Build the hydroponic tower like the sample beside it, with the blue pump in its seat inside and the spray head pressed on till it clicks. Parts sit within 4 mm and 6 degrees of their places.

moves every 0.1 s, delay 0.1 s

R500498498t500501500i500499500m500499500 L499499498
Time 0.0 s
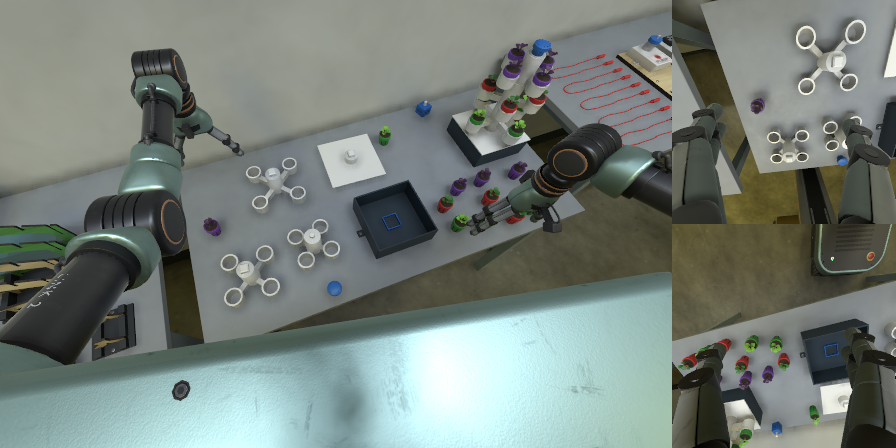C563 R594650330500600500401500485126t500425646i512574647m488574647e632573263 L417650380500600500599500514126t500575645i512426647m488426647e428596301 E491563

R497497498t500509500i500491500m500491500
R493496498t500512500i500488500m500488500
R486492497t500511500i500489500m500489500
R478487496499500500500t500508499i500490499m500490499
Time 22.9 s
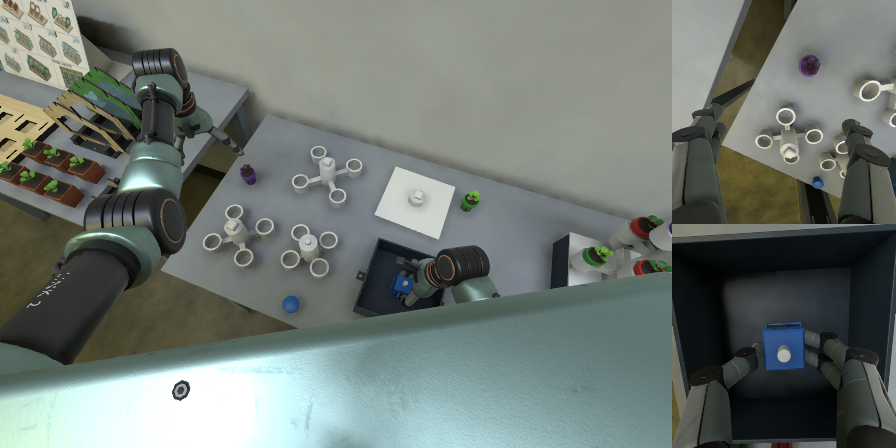C563 R542690304476597510536500593036t500473645i512526646m488526646e572624221 L417650380500600500599500514126t500575645i512426647m488426647e428595301 E491563

R500505500
R500505499
R500504499
R500504499
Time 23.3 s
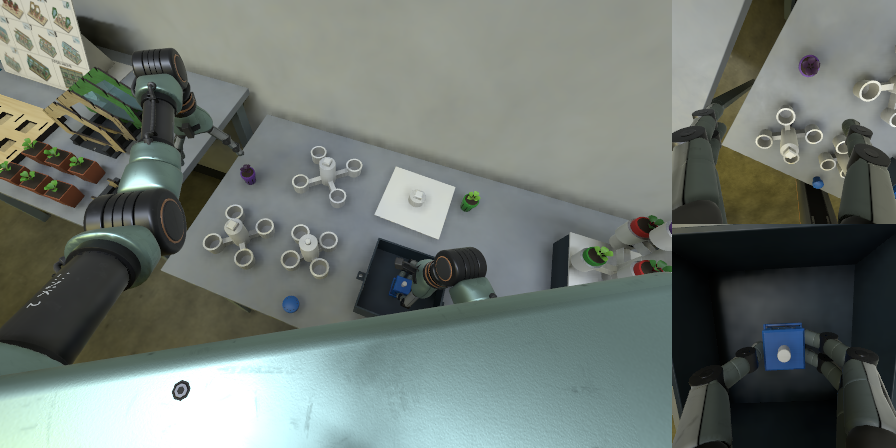C563 R542692305476597510536500593036t500473645i512526646m488526646e571624221 L417650380500600500599500514126t500575645i512426647m488426647e428595301 E491563

R500504499t500525491m500479493
R500503499
hold
hold
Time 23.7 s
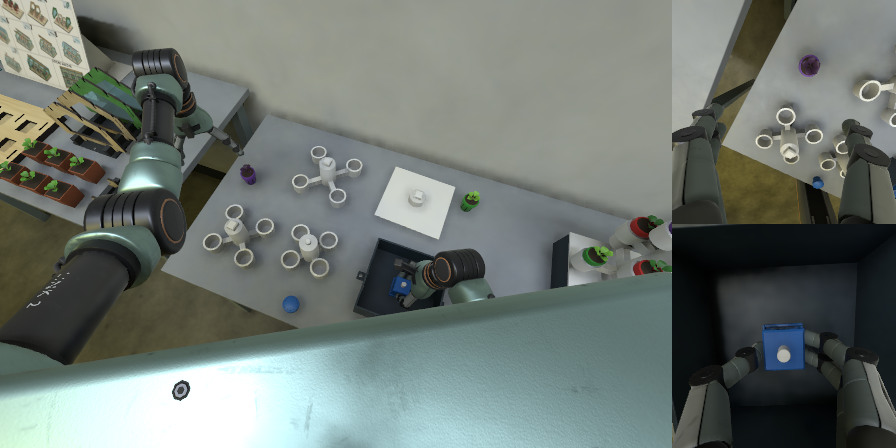C563 R542693305476597510536499593036t500473645i512526646m488526646e571624222 L417650380500600500599500514126t500575645i512426647m488426647e429595301 E491563

Rt500519494i500485496m500484495
R500500499t500507499i500495499m500495499
R500495499t500499500i500501500m500501500
R500488499t500498500i500502500m500502500
R501476502t500497500i500503500m500503500
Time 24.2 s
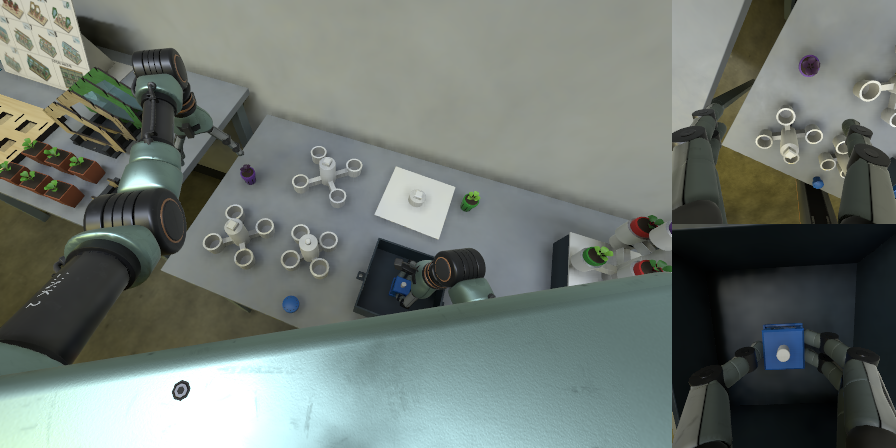C563 R542693305476597510536500593038t500472645i512527646m488527646e571624222 L417650380500600500599500514126t500575645i512426647m488426647e428595301 E491563

R503466507500499500500t500497500i500504500m500504500
R507463520500498499500t500488500i500512500m500512500
R511466533499496498500t500484500i500516500m500516500
R514474545499495498500t500486500m500514500
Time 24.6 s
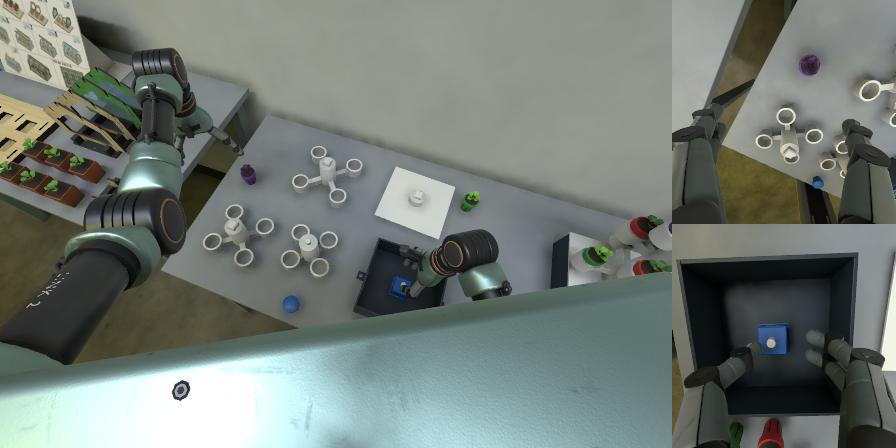C563 R544679311477597509534499594053t500465645i512535646m488534647e576624226 L417650380500600500599500514126t500575645i512426647m488426647e429596302 E491563

R514484551499495499500
R514491554500496499500
R514495554500496499500
R514499554500495500500t500499500
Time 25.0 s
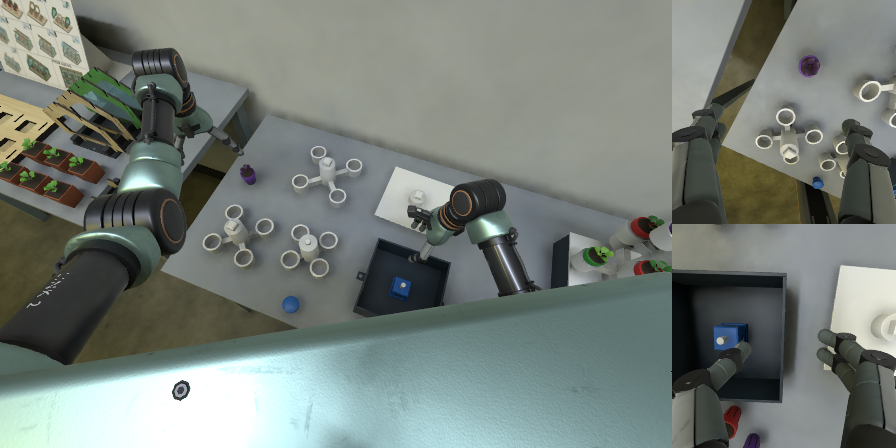C563 R550673331478597506528500596075t500454645i512545646m488545646e582627248 L417650380500600500599500514126t500575645i512426647m488426647e428595301 E491563

R514501554500495500500
R514502555501496501500
R513503553501496501500
R514505552501496501500
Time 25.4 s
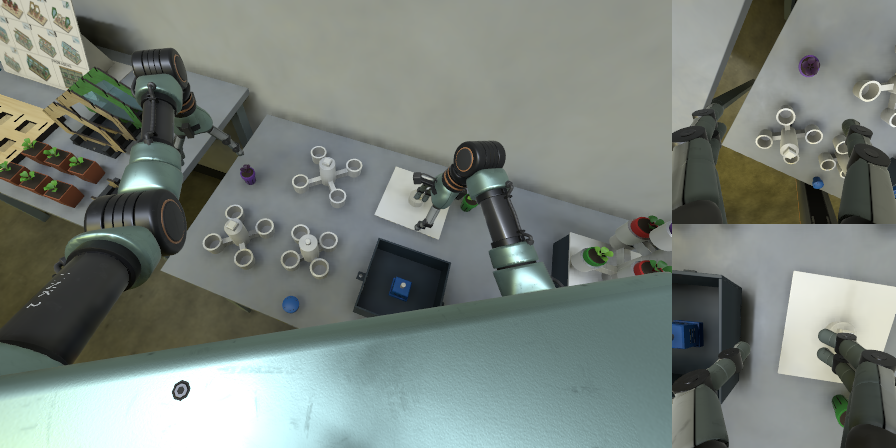C563 R556674354477597505522501598075t500453645i512545646m488545646e580625270 L417650380500600500599500514126t500575645i512426647m488426647e428596301 E491563

R513507547501497501500
R511509537501498501500
R508509527501498501500
R505508515
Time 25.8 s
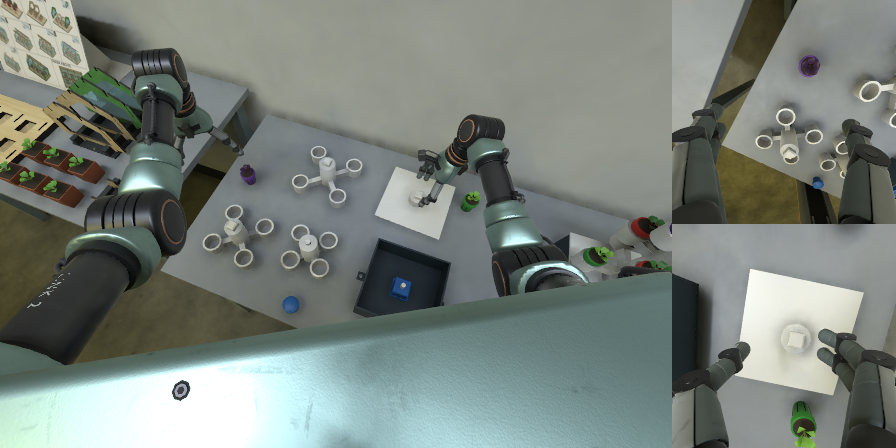C563 R561678372475597504517501598076t500453645i512545646m488546646e577619288 L417650379500600500599500514126t500575645i512426647m488426647e428596300 E491563

R502505506
R501502500
hold
hold
hold
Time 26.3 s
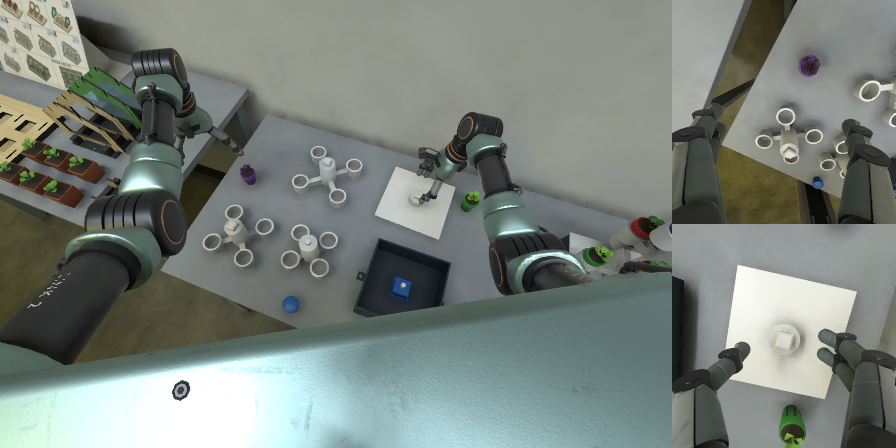C563 R562680375474597504516500599076t500453645i512545646m488546646e576617293 L417650379500600500599500514126t500575645i512426647m488426647e428596300 E491563

R500506499t500504500i500495500m500496500
R500514499t500505500m500495500
R499521498t500505500i500495500m500495500
R499525499t500505500i500495500m500495500
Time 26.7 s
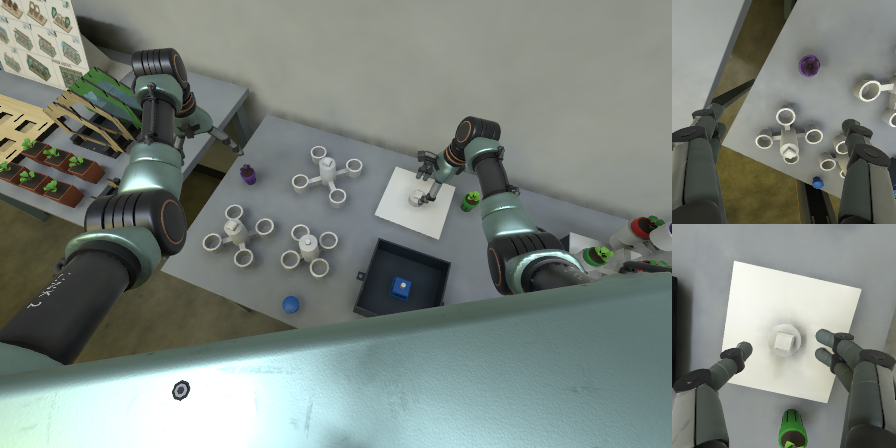C563 R562683375474597504517500599070t500456645i512543646m488543646e575617293 L417650380500600500599500514126t500575645i512426647m488426647e428596300 E491563

R499524499t500505500i500495500m500495500
R500519499t500505500i500495500m500495500
R500511498501501500500t500505500i500495500m500495500
R500504499t500505500i500495500m500495500
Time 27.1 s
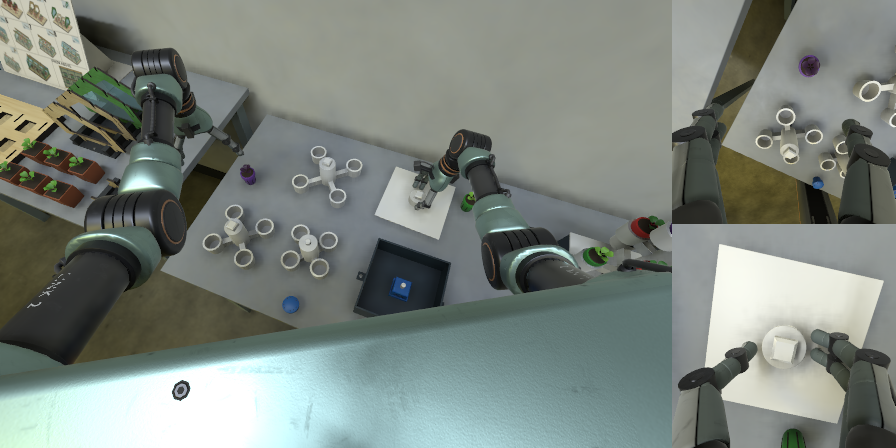C563 R562693375474597504517500599058t500462645i512537646m488537646e573616295 L417650379500600500599500514126t500575645i512426647m488426647e428596300 E491563

Rt500505500i500495500m500495500
R500499499t500505500i500495500m500495500
Rt500505500i500495500m500495500
Rt500505500i500495500m500495500
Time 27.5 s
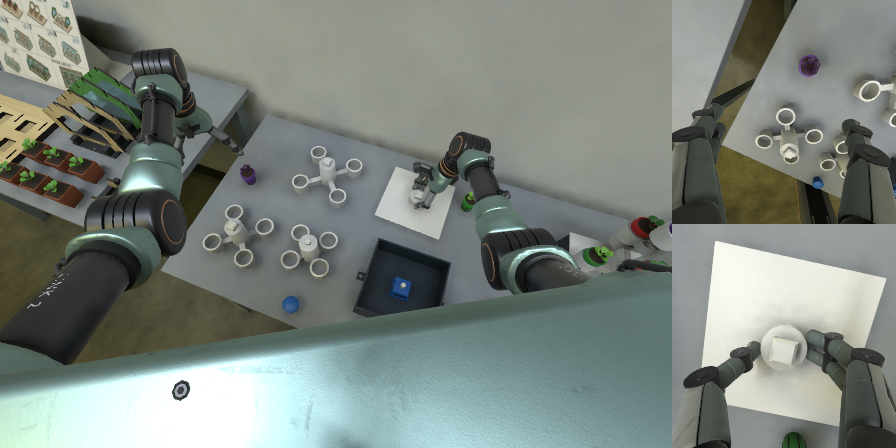C563 R562694375474597505517500598048t500467645i512531646m488532647e573617295 L417650379500600500599500514126t500575645i512426647m488426647e428596300 E491563

Rt500499500i500495500m500495500
Rt500505499i500497499m500497499
Rt500516496i500489498m500490498
Rt500527491i500483495m500483495
Rt500528490i500480494m500480494
R499498498t500528490i500478494m500479494
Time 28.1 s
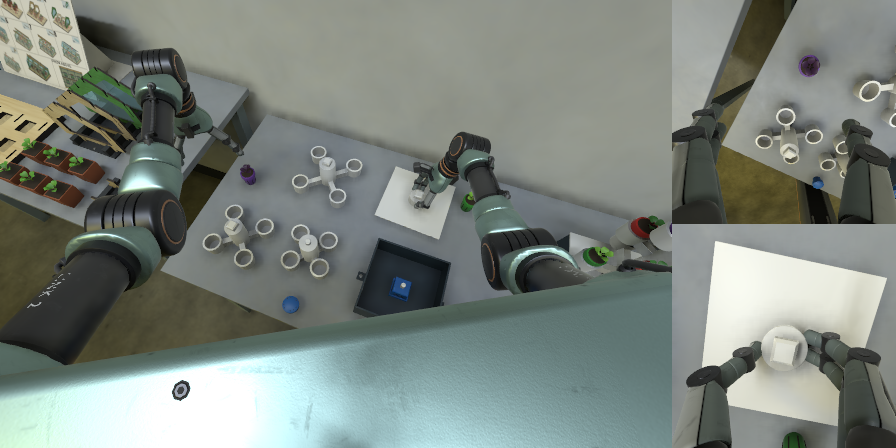C563 R562694375474597505517500598042t500471645i512529646m488529646e573617295 L417650379500600500599500514126t500575645i512426647m488426647e428596300 E491563

Rm500478494
hold
hold
R500491498
R500482497
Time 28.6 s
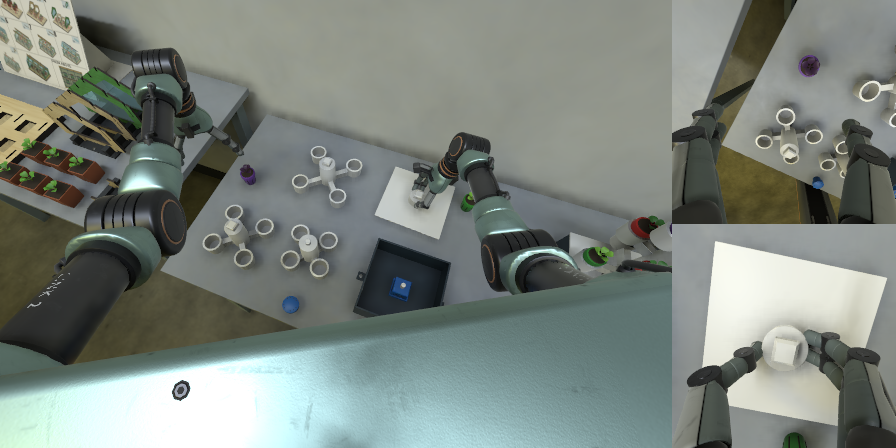C563 R562694375474597505517500598041t500471645i512529646m488529646e573617294 L417650379500600500599500514126t500575645i512426647m488426647e428596300 E491563

R499469494
R497460487
R494457475500499500500
R491459463
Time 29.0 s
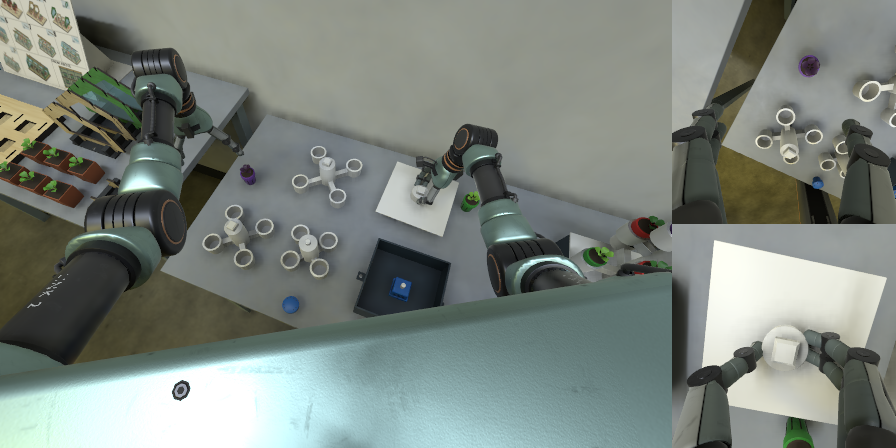C563 R561684372474597505517499598041t500471645i512529647m488529646e576619289 L417650379500600500599500514126t500575645i512426647m488426647e428596300 E491563

R488467453500498501500
R486475449
R484483445500498501500
R483487445
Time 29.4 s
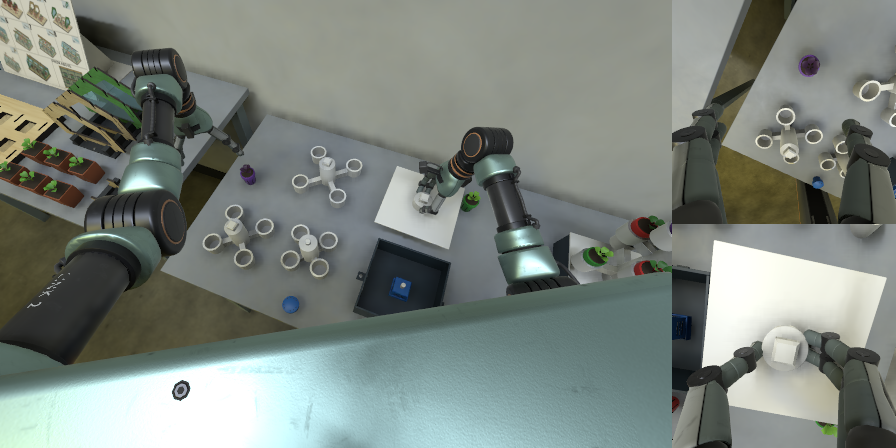C563 R557670355474596505515499599041t500471645i512529647m488529646e583623273 L417650379500600500599500514126t500575645i512426647m488426647e428596300 E491563

R483491444499498501500
R484493444
R484495443
R484497444499499500500
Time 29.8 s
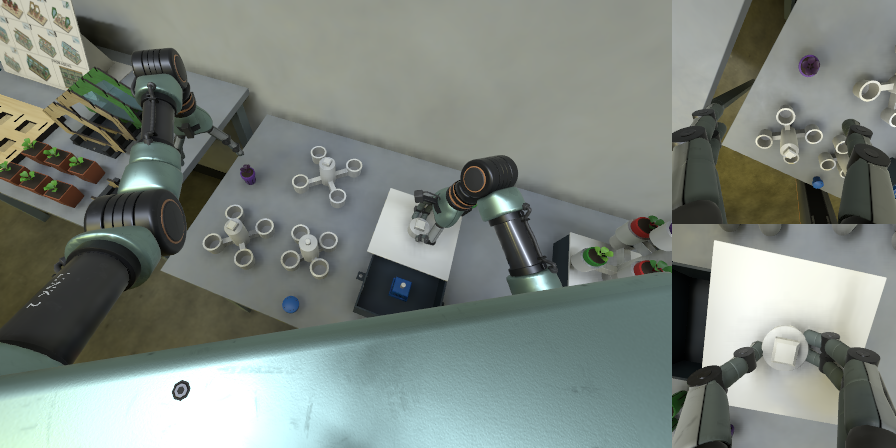C563 R550667332473596504513499599041t500471645i512529647m488529646e587625254 L417650380500600500599500514126t500575645i512426647m488426647e428596301 E491563

R484501445
R486505450
R490512461500499500500
R495517476
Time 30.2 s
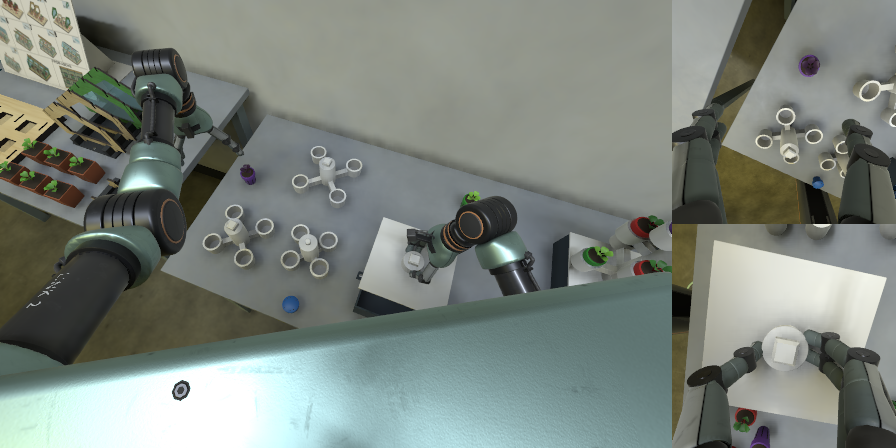C563 R544667310474596503513500599041t500471645i512529647m488529646e584624234 L417650380500600500599500514126t500575645i512426647m488426647e428596301 E491563

R498515488
R499509495
R500503500
hold
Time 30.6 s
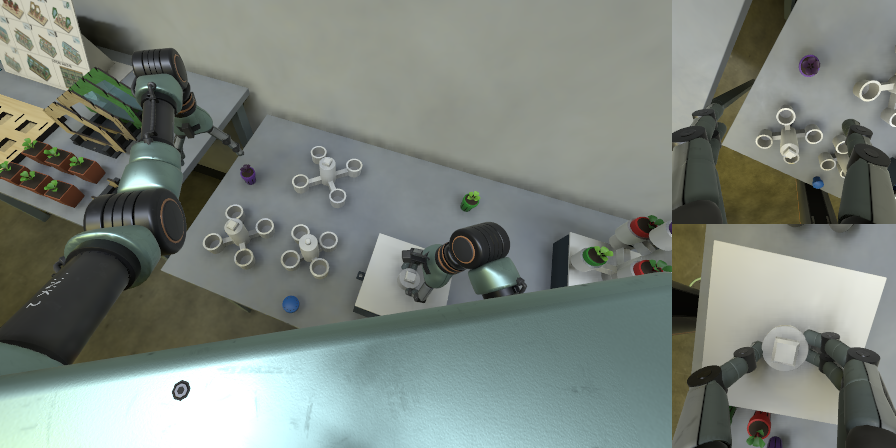C563 R542673304473596503512500599041t500471645i512529647m488529646e580623226 L417650380500600500599500514126t500575645i512426647m488426647e428595301 E491563

hold
hold
R500499499
R499501500499500499500
R499503500499501499500
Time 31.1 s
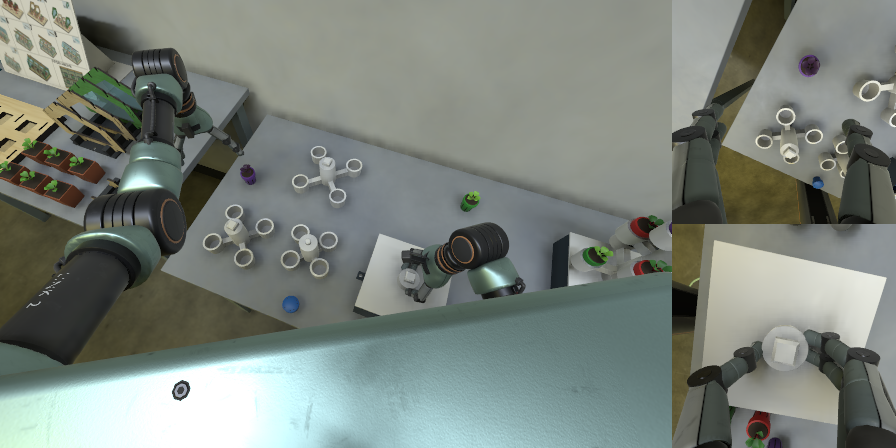C563 R542674304473596503512500599041t500471645i512529647m488529646e580623226 L417650380500600500599500514126t500575645i512426647m488426647e428596301 E491563

R499504500
R500504499
R500503498
R500502498
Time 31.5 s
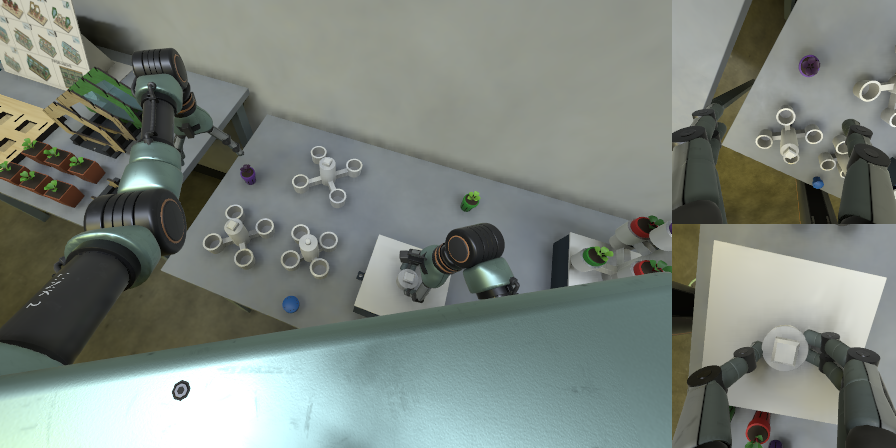C563 R542676305474597502513501599041t500471645i512529647m488529647e578624226 L417650380500600500599500514126t500575645i512426647m488426647e429595301 E491563

R500503499
R500503500
R500503500
R500501499
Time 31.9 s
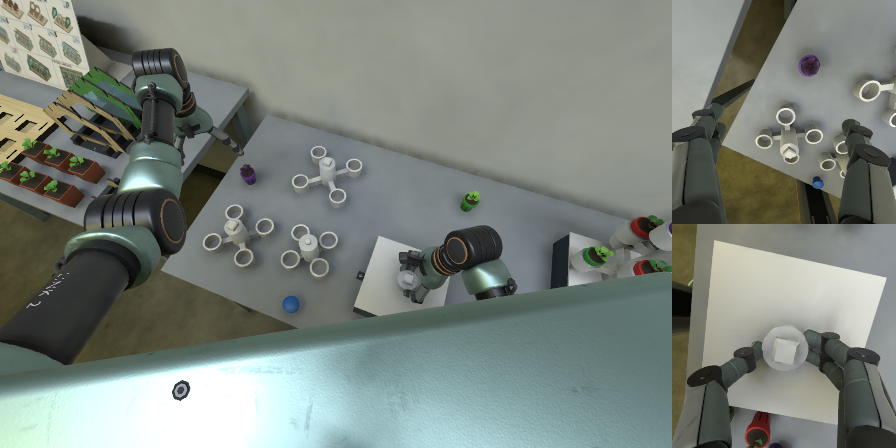C563 R542678305474597502513501599041t500471645i512529647m488529646e577624226 L417650380500600500599500514126t500575645i512426647m488426647e428596301 E491563

hold
hold
Rt500514496i500489497m500489497
R500498499t500501500i500499500m500499500
R500492499t500499500i500501500m500501500
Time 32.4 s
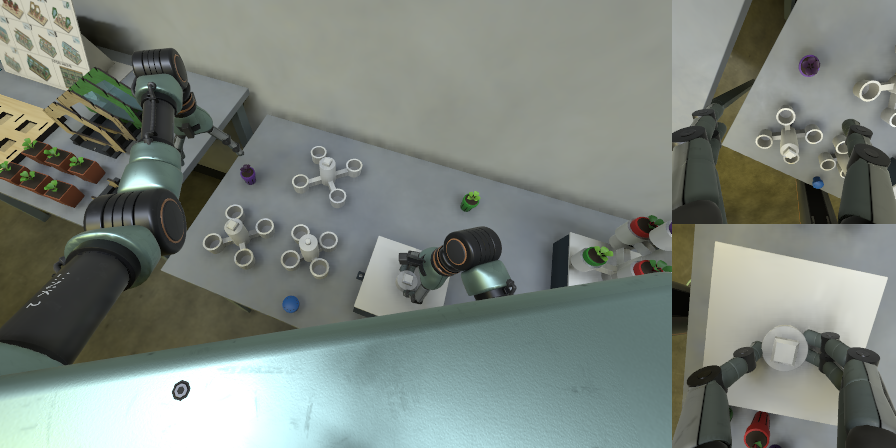C563 R542678305474597503513500599042t500470645i512529647m488529646e577624226 L417650380500600500599500514126t500575645i512426647m488426647e428595301 E491563

R499485500500500500500t500498500i500503500m500503500
R496476506501501501500t500497500i500504500m500504500
R492469513501503503500t500493500i500508500m500508500
R485472527501506505500t500485500i500515500m500515500
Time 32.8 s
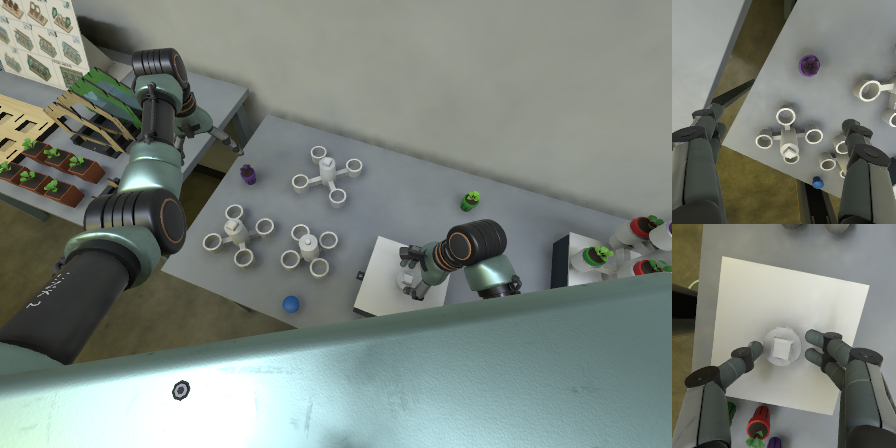C563 R541671306473596504514500599048t500467645i512532647m488532647e578624227 L417650380500600500599500514126t500575645i512426647m488426647e428596301 E491563

R478479540502509508500m500513500
R474486548503510509500
R473491550503510509500
R473495550503510508500
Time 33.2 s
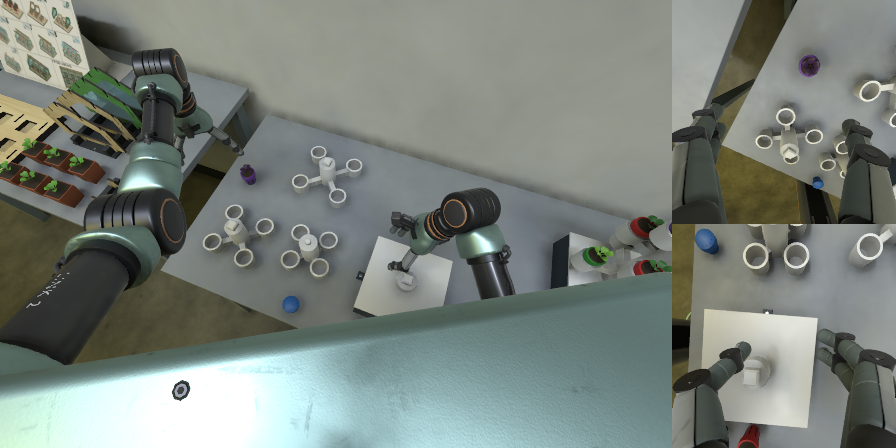C563 R534664320466593509524499597074t500454646i512545647m488545647e572629240 L417650380500600500599500514126t500575645i512426647m488426647e428595301 E491563

R473497550503510508500
R473498550504510508500
R473499550504509507500
R473500549504509507500
